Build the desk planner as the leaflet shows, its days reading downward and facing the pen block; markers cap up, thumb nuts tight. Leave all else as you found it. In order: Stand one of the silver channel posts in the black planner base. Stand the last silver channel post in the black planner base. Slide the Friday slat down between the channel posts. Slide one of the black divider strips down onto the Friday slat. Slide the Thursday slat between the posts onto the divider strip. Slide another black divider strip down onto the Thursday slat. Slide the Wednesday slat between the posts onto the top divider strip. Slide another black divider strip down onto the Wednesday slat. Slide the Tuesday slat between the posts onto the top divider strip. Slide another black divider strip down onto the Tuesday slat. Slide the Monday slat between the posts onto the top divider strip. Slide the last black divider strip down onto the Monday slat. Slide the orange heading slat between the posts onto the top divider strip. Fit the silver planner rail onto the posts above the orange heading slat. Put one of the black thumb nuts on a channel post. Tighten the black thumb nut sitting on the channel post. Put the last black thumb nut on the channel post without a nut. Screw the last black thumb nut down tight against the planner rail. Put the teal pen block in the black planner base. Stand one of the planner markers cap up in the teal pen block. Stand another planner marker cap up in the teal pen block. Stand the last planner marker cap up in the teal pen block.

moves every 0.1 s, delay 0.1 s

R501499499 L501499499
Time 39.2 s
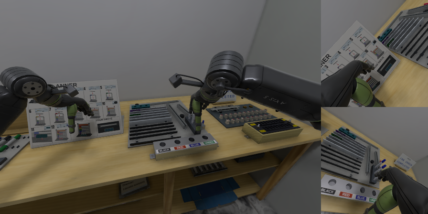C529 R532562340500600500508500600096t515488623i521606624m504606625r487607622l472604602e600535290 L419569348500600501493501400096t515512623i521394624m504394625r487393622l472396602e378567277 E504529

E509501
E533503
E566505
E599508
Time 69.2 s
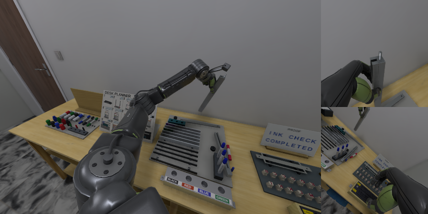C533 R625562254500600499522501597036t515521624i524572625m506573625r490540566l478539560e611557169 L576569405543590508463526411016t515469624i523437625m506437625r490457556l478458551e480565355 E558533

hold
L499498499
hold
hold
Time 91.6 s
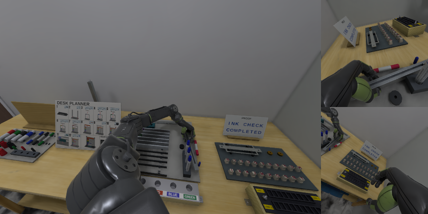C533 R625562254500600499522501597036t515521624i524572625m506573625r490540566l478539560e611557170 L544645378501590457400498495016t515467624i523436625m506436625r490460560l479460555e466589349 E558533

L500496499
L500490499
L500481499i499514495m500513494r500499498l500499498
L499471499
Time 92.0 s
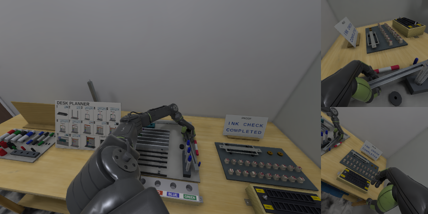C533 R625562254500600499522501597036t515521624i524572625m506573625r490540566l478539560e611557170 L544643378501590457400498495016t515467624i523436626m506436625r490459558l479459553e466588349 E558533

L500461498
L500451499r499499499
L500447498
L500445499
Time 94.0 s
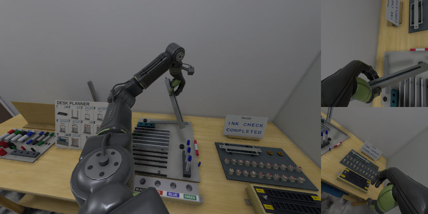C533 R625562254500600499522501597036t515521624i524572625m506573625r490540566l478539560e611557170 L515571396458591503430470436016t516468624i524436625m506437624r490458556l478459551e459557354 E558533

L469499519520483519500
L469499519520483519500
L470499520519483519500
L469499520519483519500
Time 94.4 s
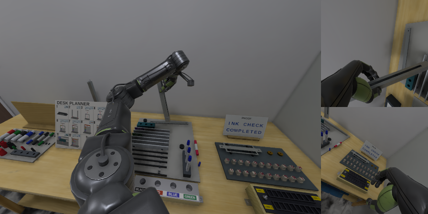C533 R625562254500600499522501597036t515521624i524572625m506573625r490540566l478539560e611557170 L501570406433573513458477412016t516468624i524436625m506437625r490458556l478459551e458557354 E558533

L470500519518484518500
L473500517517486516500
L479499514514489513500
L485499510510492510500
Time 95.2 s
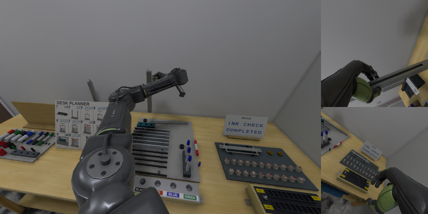C533 R625562254500600499522501597036t515521624i524572625m506573625r490540566l478539560e611557169 L484569417410543508491500400016t516468624i524437625m506437625r490458556l478459551e459560354 E558533

hold
R500497499 L500496498e500496500
R500490499e500491501 L500490498e500488500
R499482498e500483501 L500481498e501480500
R499476498e500477500 L500475498e501476500
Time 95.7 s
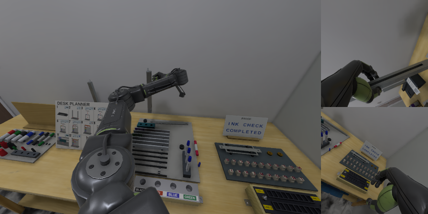C533 R626562254500600499522501597036t515521624i524572625m506573625r490540566l478539560e611557170 L484569417410543509491500400016t516468624i524437625m506437625r490458556l478459551e459560354 E558533

R500475498e500476501 L500473498e501476500
R500477498e500477501 L499475498e501478500
R499482498e500482500 L499481499e501482500
R499490498e500490500 L500490499e501491500
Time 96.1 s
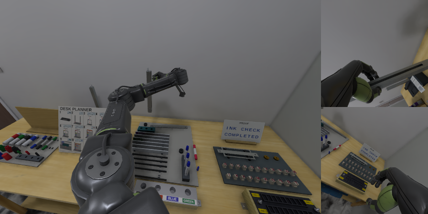C533 R625562254500600499522501597036t515521624i524572625m506573625r490540566l478539560e611557170 L484569417410543509491500400016t516468624i524437625m506437625r490458556l478459551e459560354 E558533

L500496498e501498500
Lt502474490i497514495m499511495r500499500
hold
hold
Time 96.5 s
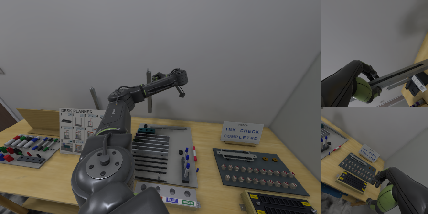C533 R625563254500600499522501597036t515521624i524572625m506573625r490540566l478539560e611557169 L484570417410543509490500400016t516468624i524437625m506437625r490458556l478459551e459560354 E558533

hold
B499501500
B495505500
B490509500
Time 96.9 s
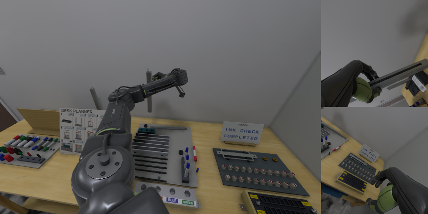C533 R625563254500600499522501597036t515521624i524572625m506573625r490540566l478539560e611557169 L484569417410543509491500400016t516468624i523436625m506437625r490457556l478459551e459560354 E558533

B486513500
B482518500
B477522500
B473525500
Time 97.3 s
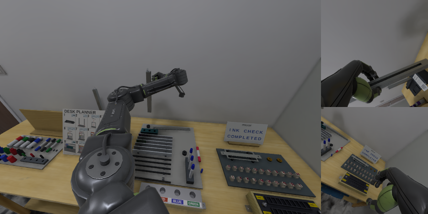C533 R625563254500600500522500597036t515521624i524572625m506573625r490540566l478539560e610557169 L483569416410543509490500400016t516468624i523436625m506437625r490457556l478459551e457560354 E558533

B469529500
Lt501474490 B466533500
B463536500
R498499500 B460538500
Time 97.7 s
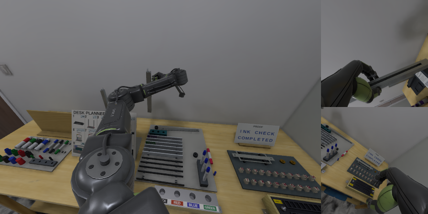C533 R625563254500600500522500597036t515521624i524572625m506573625r490540566l478539560e610557169 L484569416410543509490500400016t516468624i523436625m506437625r490457556l478459551e458560354 E558533

B457540500
B454543500
B452546500
B451548500
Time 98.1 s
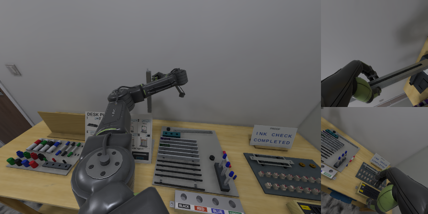C533 R625563254500600499522501597036t515521624i524572625m506573625r490540566l478539560e611557169 L484569416410543509491500400016t516468624i523437625m506437625r490457556l478459551e458560354 E558533

B450548500
B448549500
B447550500
B448550500
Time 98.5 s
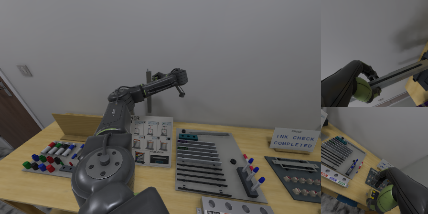C533 R625563254500600499522501597036t515521624i524572625m506573625r490540566l478539560e611557169 L484570417410543509491500400016t516468624i523437625m506437625r490457556l478459551e458560354 E558533

B448550500
B448549500
B448549500
B451547499
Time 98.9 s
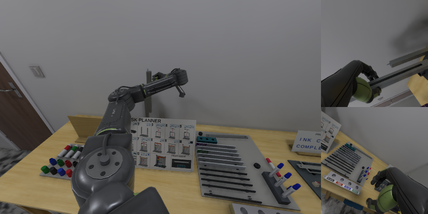C533 R625563254500600499522501597036t515521624i524572625m506573625r490540566l478539560e611557169 L484570417410543509491500400016t516468624i523437625m506437625r490457556l478459551e459560354 E558533

B452546499
B454544500
B456541500
B459539500
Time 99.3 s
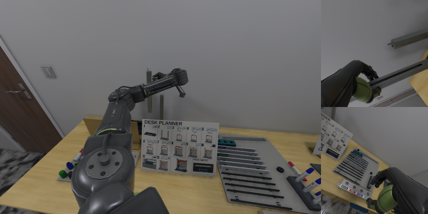C533 R626562254500600499522501597036t515521624i524572625m506573625r490540566l478539560e612557169 L485570416410543509491500400016t516468624i523437625m506437625r490457556l478459551e460560354 E558533

B463536500
B466532500
Lt501474490i499514495 B469529500
B473526500
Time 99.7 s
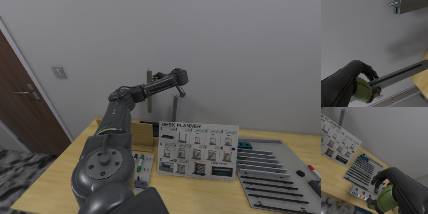C533 R626562254500600499522501597036t515521624i524572625m506573625r490540566l478539560e612557169 L485570416410543509491500400016t516468624i523437625m506437625r490457556l478459551e460560354 E558533

B477522500
B481518500
B485514500
B490510500
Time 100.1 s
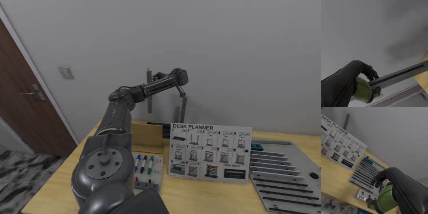C533 R626562254500600499522501597036t515521624i524572625m506573625r490540566l478539560e612557169 L485570416410543509490500400016t515468624i524437625m506436625r490457556l478459551e460560354 E558533

B494505500
hold
hold
hold
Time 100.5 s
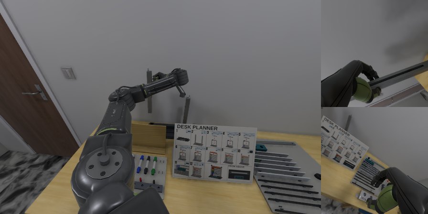C533 R626562254500600499522501597036t515521624i524572625m506573625r490540566l478539560e612557169 L485570416410543509491500400016t515468624i524437625m506436625r490457556l478459551e460560354 E558533

hold
hold
hold
hold
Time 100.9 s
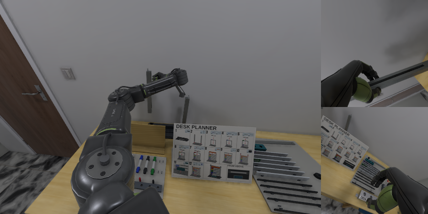C533 R625563254500600499522501597036t515521624i524572625m506573625r490540566l478539560e611557169 L484569417410543509491500400016t515468624i524437625m506436625r490457556l478459551e459560354 E558533

hold
hold
L498505499501500499500
L494513501502500497500
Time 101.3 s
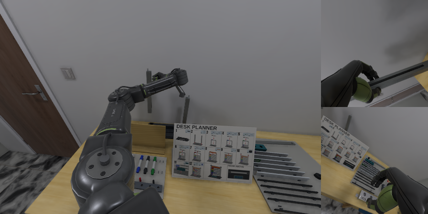C533 R625563254500600499522501597036t515521624i524572625m506573625r490540566l478539560e611557169 L484569417410543509491500400016t515468624i524437625m506436625r490457556l478459551e459560354 E558533

L490522503503500495500
L487531504505500493500
L485540505506500491500
L484545506507500490500
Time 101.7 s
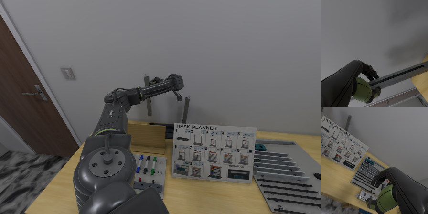C533 R625563254500600499522501597036t515521624i524572625m506573625r490540566l478539560e611557169 L481580418414549511491506401016t515468624i524437625m506436625r490457556l478459551e453562352 E558533

L485542506506500491500
L487535504505500492500
L491525503504500494500t503474490
L494516501503500496500
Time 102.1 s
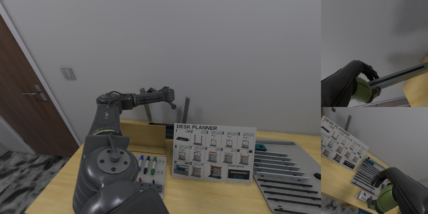C533 R625562254500600500522501597036t515521624i524572625m506573625r490540566l478539560e611557169 L475599422421559515492515401016t515468624i524437625m506436625r490457556l478459551e446563350 E558533

L497507500
hold
hold
hold
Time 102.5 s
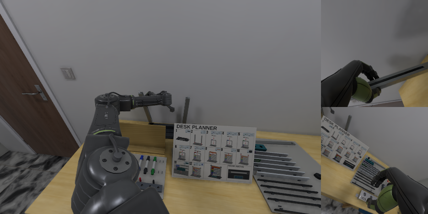C533 R625563254500600499522501597036t515521624i524572625m506573625r490540566l478539560e611557169 L473604423423561517493518402016t515468624i524437625m506436625r490457556l478459551e445563350 E558533

hold
hold
L499497498
hold
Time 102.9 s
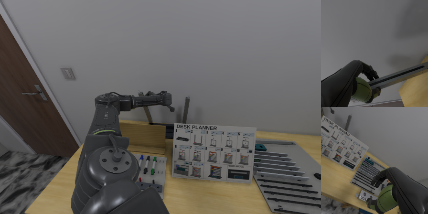C533 R625563254500600499522501597036t515521624i524572625m506573625r490540566l478539560e611557169 L474604423423561517493518402016t515468624i524437625m506436625r490457556l478459551e445563350 E558533

hold
Lt504474490i498514495
hold
L501498498
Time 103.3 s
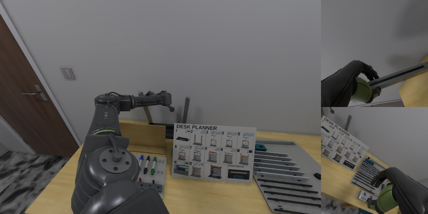C533 R625563254500600499522501597036t515521624i524572625m506573625r490540566l478539560e611557169 L473604423423561517493518402016t515468624i524437625m506436625r490457556l478459551e445563349 E558533

L503502497502499499500
L506505495504497498500
L505507496503498498500
L502506497501499499500
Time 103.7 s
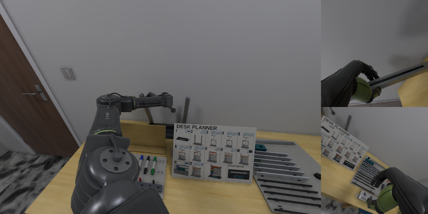C533 R625563254500600499522501597036t515521624i524572625m506573625r490540566l478539560e611557169 L475606422423562517496521402016t516468624i524437625m506436625r490457556l478459551e446564350 E558533

L499505497
L497503496
L495501495
R499499498 L495499494
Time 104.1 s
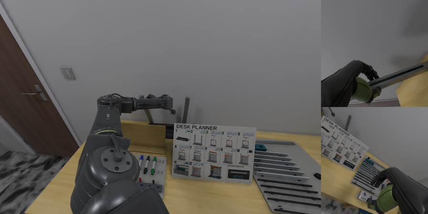C533 R625563254500600499522501597036t515521624i524572625m506573625r490540566l478539560e611557169 L474609421424562517496522402016t516468624i524437625m506436625r490457556l478459551e446565350 E558533

L497498495499500501500
L500498498498500502500
L504498502497500503500
L507498505496501505500
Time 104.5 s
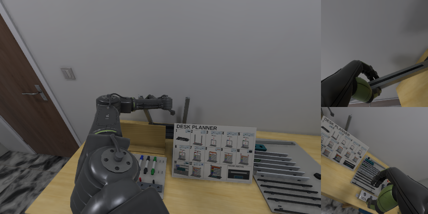C533 R625562254500600499522501597036t515521624i524572625m506573625r490540566l478539560e611557169 L474609420422561515496519402016t516468624i524437625m506437625r490457556l478459551e446564350 E558533

L509497506496501505500
L509497506496501505500
L508497506496501505500
L508498505496501505500
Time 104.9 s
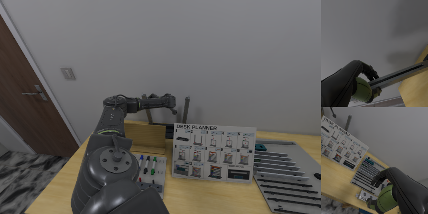C533 R625563254500600499522501597036t515521624i524572625m506573625r490540566l478539560e611557169 L477609423418556513493512401016t516468624i524437625m506437625r490457556l478459551e451567351 E558533

L508499505497500504500
L507500505498500504500e517502504
L507500504498501504500
L507500504498501503500
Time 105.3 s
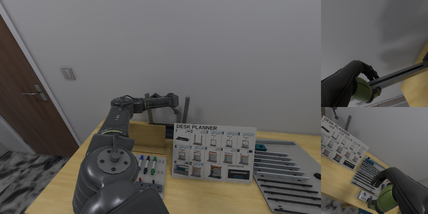C533 R625562254500600499522501597036t515521624i524572625m506573625r490540566l478539560e611557169 L481609426415551510492507401016t516468624i524437625m506436625r490457556l478459551e458568353 E558533

L506500504498500503500
L505500503498500502500
L503499501
hold
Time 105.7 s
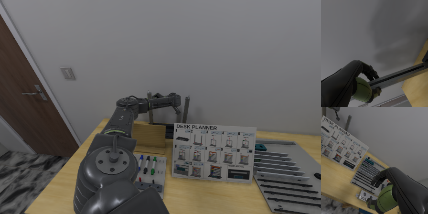C533 R625562254500600499522501597036t515521624i524572625m506573625r490540566l478539560e611557169 L483610428413548509492503400016t516468624i524437625m506436625r490457556l478459551e463570354 E558533

L500497499500500500500
hold
L500498498
L500499498
L500503499
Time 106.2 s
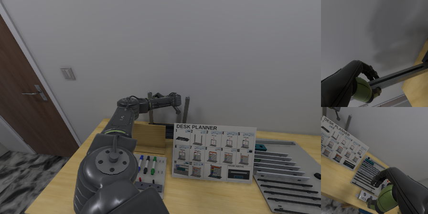C533 R625562254500600499522501597036t515521624i524572625m506573625r490540566l478539560e611557169 L483609428413548509492503400016t516468624i524437625m506436625r490457556l478459551e464570354 E558533

L500507499t504474490i497515495m500511496
L500509499
L501509499
L501507499
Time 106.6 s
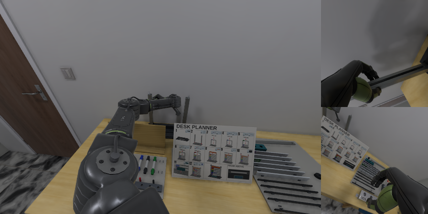C533 R625562254500600499522501597036t515521624i524572625m506573625r490540566l478539560e611557169 L483613429413548509492503400016t516468624i524437625m507436625r490457556l478459551e465571354 E558533

L500504499
L499503498
L500503498
hold
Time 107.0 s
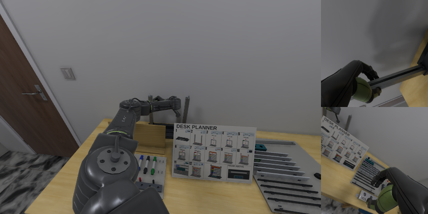C533 R625562254500600499522501597036t515521624i524572625m506573625r490540566l478539560e611557169 L484616429413548509492503400016t515468624i523437625m507436625r490457556l478459551e466572353 E558533

hold
hold
Lt504480493i498511496m499509496
Lt501493498i499504499m500503499
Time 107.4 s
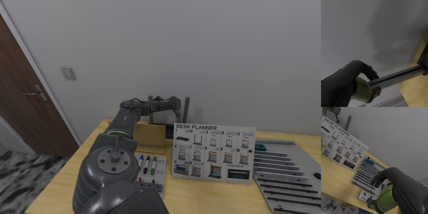C533 R625562254500600500522501597036t515521624i524572625m506573625r490540566l478539560e611557170 L484616429413548509492503400016t515468624i523437625m506436625r490457556l478459551e466573354 E558533

Lt500501500i500499500m500499500
Lt500503500i501497500m500497500
Lt501504500i500495500m500495500
Lt501510500i500490500m500490500r500500503l500501501
L499499498t501508500i500494500m500494500r500501504l501502505
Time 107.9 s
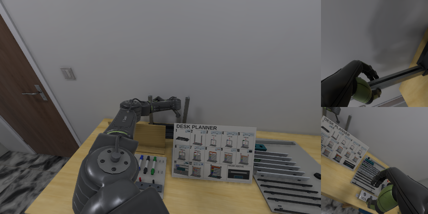C533 R625562254500600499522501597036t515521624i524572625m506573625r490540566l478539560e611557170 L484617429413548509492503400023t514471624i523434625m506433625r490457556l478459551e466573354 E558533

Lm500498500r500502507l500501504
Lt500501500l500501503
Lr500499503l500500502
Lr500500502
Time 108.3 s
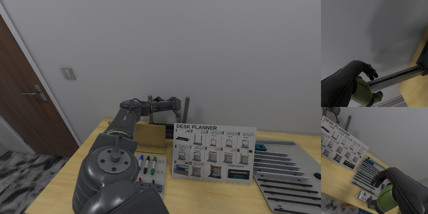C533 R625562254500600500522501597036t515521624i524572625m506573625r490540566l478539560e611557169 L484617429413548509492503400036t515479624i523428625m506428625r490459563l478460555e466573354 E558533

Lr500500502l501500502
L501497499
L506494498l500500502
L513491497r500501501l500500502
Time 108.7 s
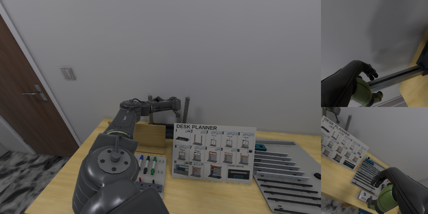C533 R625562254500600499522501597036t515521624i524572625m506573625r490540566l478539560e611557169 L484617429413548509492503400036t515479624i523428625m506428625r490459565l479461558e466573354 E558533

L518489496
L521487495
L520483487
L518478478
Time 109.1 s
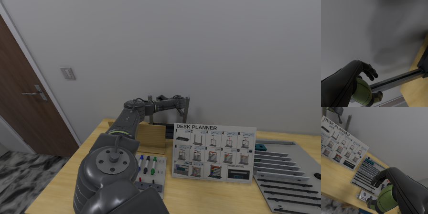C533 R625562254500600499522501597036t515521624i524572625m506573625r490540566l478539560e611557169 L491613428413548509492503400036t515479624i523428625m506428625r490460566l478461560e471573354 E558533

L518474471500500498500
L521472468500499494500
L531472473499499486500
L542473481498499478500
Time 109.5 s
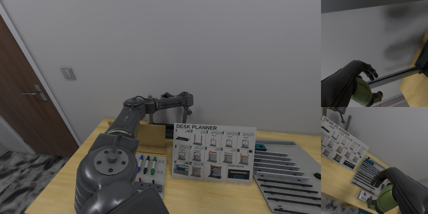C533 R625562254500600499522501597036t515521624i524572625m506573625r490540566l478539560e611557169 L500603417415552509492504400036t515479624i523428625m506428625r490460566l478461560e471570354 E558533

L549474486497499473500e520490501
L550475487497498472500e523488501
L548475488498498471500e521492500
L548476488498499471500
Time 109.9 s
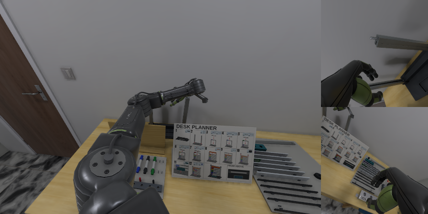C533 R625562254500600499522501597036t515521624i524572625m506573625r490540566l478539560e611557170 L521593410440580505494502400036t515479624i523428625m506428625r490460566l478461560e478566355 E558533

L546477488498499472500
L543478489498499474500
L537482490499499477500
L530485492499499481500
